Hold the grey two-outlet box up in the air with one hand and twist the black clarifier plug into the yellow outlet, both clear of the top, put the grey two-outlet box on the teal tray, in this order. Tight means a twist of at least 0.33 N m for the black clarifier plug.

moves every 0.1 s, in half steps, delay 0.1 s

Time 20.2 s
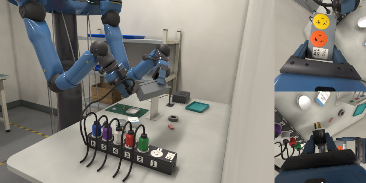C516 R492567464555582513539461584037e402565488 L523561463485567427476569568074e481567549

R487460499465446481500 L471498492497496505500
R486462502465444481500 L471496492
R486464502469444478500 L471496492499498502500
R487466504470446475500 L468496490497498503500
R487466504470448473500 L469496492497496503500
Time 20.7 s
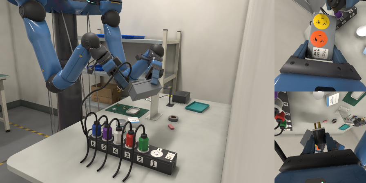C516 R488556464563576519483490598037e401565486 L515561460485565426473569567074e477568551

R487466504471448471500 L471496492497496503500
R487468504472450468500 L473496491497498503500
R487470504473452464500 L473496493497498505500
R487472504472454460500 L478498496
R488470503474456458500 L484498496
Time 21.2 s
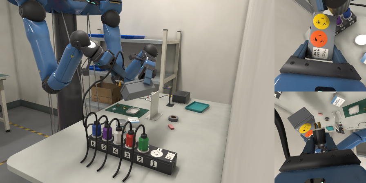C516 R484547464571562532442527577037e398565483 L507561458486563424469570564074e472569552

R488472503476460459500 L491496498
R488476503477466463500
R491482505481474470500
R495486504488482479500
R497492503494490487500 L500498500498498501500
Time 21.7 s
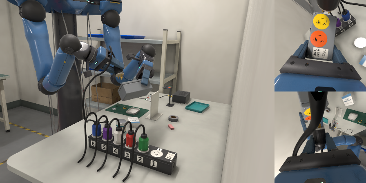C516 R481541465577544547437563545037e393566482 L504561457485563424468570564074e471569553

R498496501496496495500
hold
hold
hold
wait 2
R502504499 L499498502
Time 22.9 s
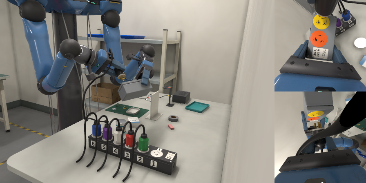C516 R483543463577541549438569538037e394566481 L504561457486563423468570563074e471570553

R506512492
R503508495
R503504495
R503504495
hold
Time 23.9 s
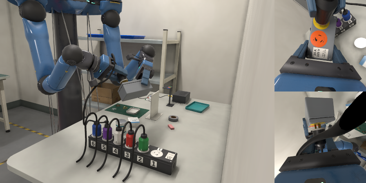C516 R486548460577541549439569538037e394566481 L504561457486563423468570563074e471570553

R505506495
R506508492
R504508493
R503506495
R503504497
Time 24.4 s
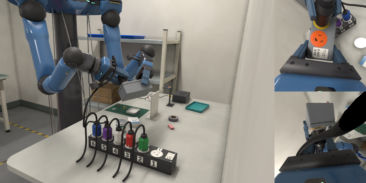C516 R487550458577541549439569538037e394565480 L504561457486563423468570563074e471570553

R501500498501502498500
R501500498501504498500
R502498499504510493500
R502498499509516487500
R501498498510520485500
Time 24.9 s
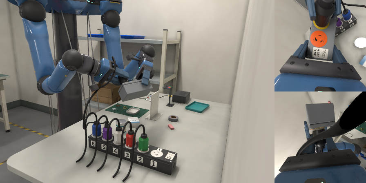C516 R487550458580536547443570543037e393566481 L505561457487563424468570563074e471570553

R501496498512522484500
R501496498512522484500
R501498498510520485500
R501498498510520485500
R501498498510518485500
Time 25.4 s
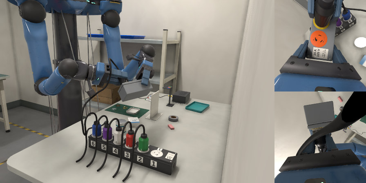C516 R487550457592520535462572559037e385570490 L505561457487563424468570564074e471569553

R501498498509516487500
R501498498506512490500
R501496498504508493500
L496496501497500505500
hold
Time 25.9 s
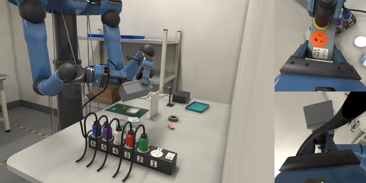C516 R487550457595512527472571565037e380571495 L505561457487564424469570564074e471569553

hold
R501494502501502498500
R499492504499500498500
R498490507
R496490507
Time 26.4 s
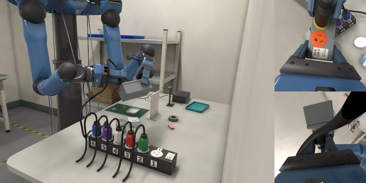C516 R487549457595513527472571565037e380571495 L504561457486563424469570564074e471569553

R498490507501498496500
hold
hold
hold
R500498500500500500500
hold
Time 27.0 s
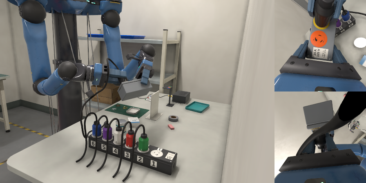C516 R487549458595514527471571564037e380571496 L504560457485563424469570564074e471569553

R499498502
hold
R498498501500500500500
hold
hold
hold
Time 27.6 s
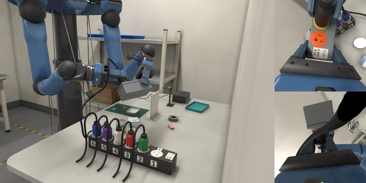C516 R487549457595515527471571564037e380571495 L504561457485563424468570564074e471569553

hold
R499498502500500500521
hold
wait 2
R500500500
hold
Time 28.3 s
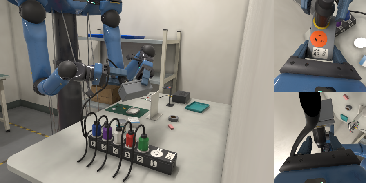C516 R487549458595515527471571564057e380571496 L504561457486563424468570564074e471569553

R498498501499500498500
R494494500501498496500
R485494498503498495500
R475496492
R461494488
R448492484
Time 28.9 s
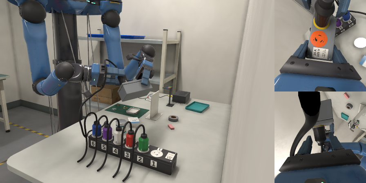C516 R484548457595512527472571565057e379571496 L504561457486563424468570564074e471569553

R437492482
R430492480 L500496500
R425492477498500501500 L499492498499500502500
R422494474497504503500 L499486496497498505500
R420498466491508507500 L500476492498496509500
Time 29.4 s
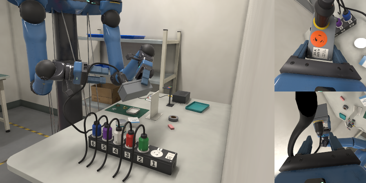C516 R466546452595513527472571565057e374572499 L504560456487564424467570564075e471569552

R416504461486512510500 L498464486498492515500
R415512457482518516500 L495452476499486519500
R414520453477524523500 L493442469500482523500
R413524448474526526500 L490434465501480525500
R410526444473528528500 L490430465501478527500
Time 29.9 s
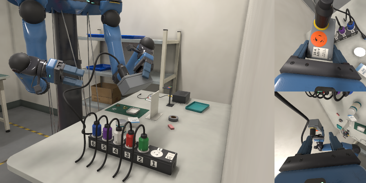C516 R443549441595529510471576558058e372572502 L503550451487562423451563560074e476566544

R411526448471528531500 L492430463501478527500
R416524451473526530500 L492430463501478525500
R425520457478522527500 L492430465499476525500
R441516467483516521500 L492430465499476525500
R458512476488510516500 L490430463499478527500
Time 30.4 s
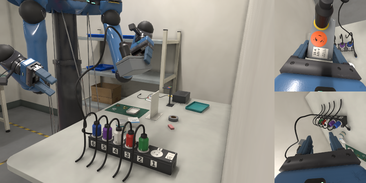C516 R420555427583551478463581546058e371572504 L501531440489561422425547547074e482558528

R475506486493506510500 L490430463499478527500
R488502493495504505500 L495434466499478525500
R495500497499502502500 L501438473498478523500
L512444484499478519500
L526454497498478515500
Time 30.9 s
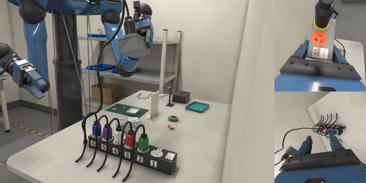C516 R414557423577556470458580543058e371572504 L499514430492560421408526529074e486547514

L543468513497478511500
L560482529498478507500
L572490540499478504500
L578494547499476502500
L580496548498476501500
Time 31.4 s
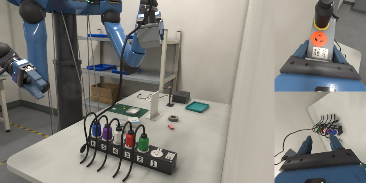C516 R414557423577556470458580543058e371572504 L513507435503560420402516509074e492542513

L580498548498478501500
L580498548498478501500
L581496550498476501500
L578496549496476501500
L576496547496478499500
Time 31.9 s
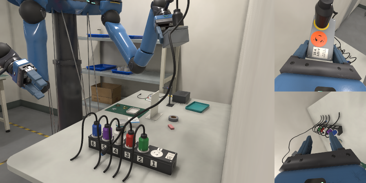C516 R414557423577556470458580543058e371572504 L536507448520561423402515486074e501543520

L568496541496482499500
L555496534496484499500
L538496525498488499500
L523498516498492499500
L513496509
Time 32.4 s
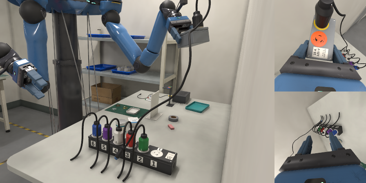C516 R414557423577556470458580543058e371572504 L553507458532559426406514470074e507543526

hold
hold
hold
hold
hold
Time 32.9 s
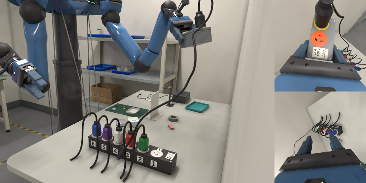C516 R414557423577556470458580543058e371572504 L555507459533559426406514469074e508543527

R499498502
hold
hold
hold
hold
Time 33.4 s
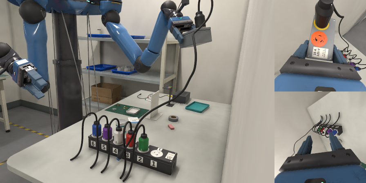C516 R414557423577556470458580543058e371572504 L555507459533559426406514469074e508543527

B498504499
B494510498
L502496506498498499500 B489517496
B486523495
B482529493
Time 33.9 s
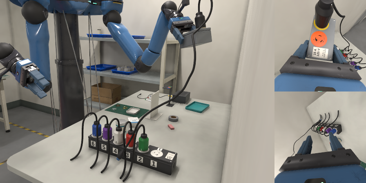C516 R415557428577556470459580544058e372572509 L556507463533559427406515469074e509543530

B479534492
L499496504498500501500 B477538491
B476541491
B475542490
B475543490
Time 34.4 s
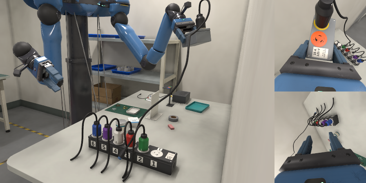C516 R420557451576556467460580545058e379572531 L562507481530559425405514472074e517543548

B475542490
B476540491
B478537492
B480533492
B483527493
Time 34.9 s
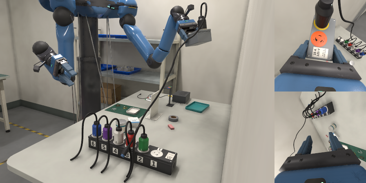C516 R427557474575556464462580546058e389572556 L570507500528559424404514476074e527543568

B487521495
B491515497
B495509498
hold
hold
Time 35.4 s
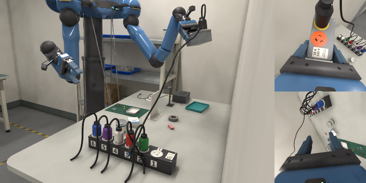C516 R430557484574556463462580547058e394572568 L573507507526559424404514477074e532543577

hold
hold
hold
hold
hold
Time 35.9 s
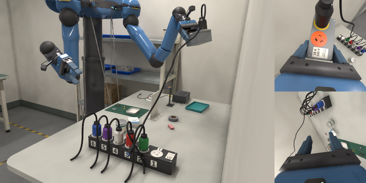C516 R429557483574556463463580547058e394572568 L573507506527559424404514477074e532543577

hold
hold
hold
hold
L503494507
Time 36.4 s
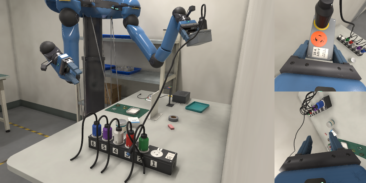C516 R429557483574556463463580547058e394572568 L573507506527559424404514477074e532543577

L504492511497498497500
L509486518496498495500
L514484525494498496500
L520478531493498494500
L525476537493498492500
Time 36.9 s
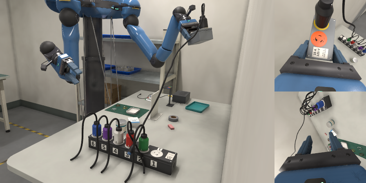C516 R429557483574556463463580547058e394572568 L576505510529558424404517476074e534543579

L527474541492498490500
L527472543492496490500
L527472541492496490500
L527472541492496490500
L527472543493496492500
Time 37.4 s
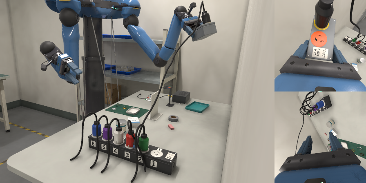C516 R429557483574556463463580547058e394572568 L583499521536552422407525474074e539543584

L527472543493496492500
L527472543493496492500
L525472544490496491500
L525472544490496491500
L527474543493496492500
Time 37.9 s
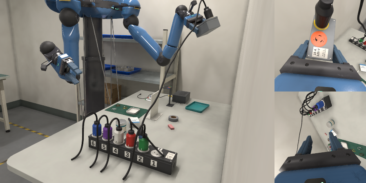C516 R429557483574556463463580547058e394572568 L591492532542546422410533471074e544541590

L530482544497500493500
L534494545501504491500
L539510547507510491500
L545526549515516490500
L546544549522522490500
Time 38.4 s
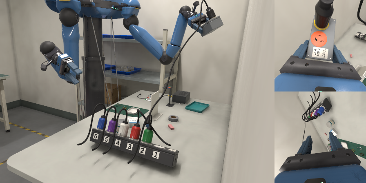C516 R429557483574556463463580547058e394572568 L601492544542546422412543478074e550540599

L548560548524526491500
L547568544524526491500
L542574542524526491500
L539578541522526491500
L537580540519524493500
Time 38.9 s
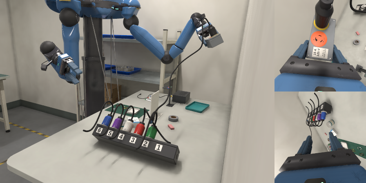C516 R429557483574556463462580547058e394572568 L614511557528562427416553513074e553540609

L533584537517524494500
L532584533515522494500
L531582531515522494500
L529580530513520495500
L525568525509516496500
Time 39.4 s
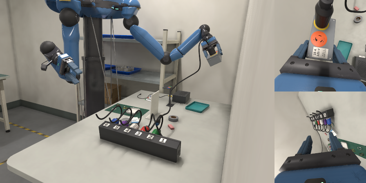C516 R429557483574556463462580547058e394572568 L624535566515573433426553541074e553542615

L518552519507514497500
L509534514504510499500
L505520509502504499500
L502506506500502500500
hold
